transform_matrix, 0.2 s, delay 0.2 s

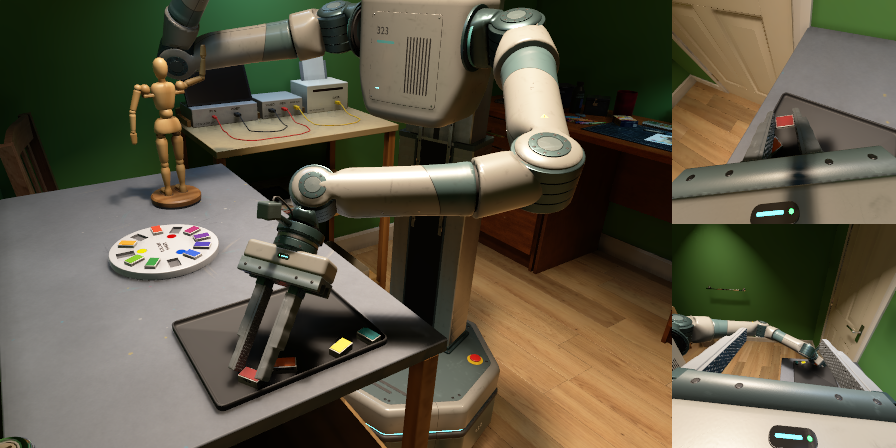R 411 -117 530, 28 93 -22, 95 -31 -10, 128. L 830 243 29, 68 17 -71, 23 -97 0, 31. Base. Camera 1177 674 495, -70 -58 -42, -64 77 1
right matrix: 0.158 0.947 0.279 0.411 0.182 -0.306 0.935 -0.117 0.971 -0.097 -0.220 0.530; gripper: 0.128
left matrix: 0.694 0.233 0.681 0.830 0.164 -0.973 0.165 0.243 0.701 -0.003 -0.713 0.029; gripper: 0.031
base: 0.000 0.000 0.000

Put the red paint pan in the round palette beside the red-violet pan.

right matrix: 0.158 0.947 0.279 0.411 0.183 -0.306 0.934 -0.116 0.970 -0.097 -0.221 0.530
left matrix: 0.698 0.215 0.683 0.827 0.151 -0.977 0.153 0.234 0.700 -0.004 -0.715 0.056; gripper: 0.025
